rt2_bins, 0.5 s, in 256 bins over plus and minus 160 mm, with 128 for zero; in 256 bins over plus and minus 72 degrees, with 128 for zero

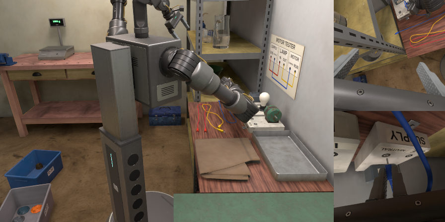R 685 -117 78, 81 -1 -58, 1 100 0, 11. L 439 149 470, 59 -18 -79, -80 -27 -53, 110. Base. Camera -604 -981 672, 57 71 -41, 77 -63 -3

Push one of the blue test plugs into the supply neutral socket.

0 128 128 118 128 128 128 254 128 128 128 128 128 128 0 128 128 128
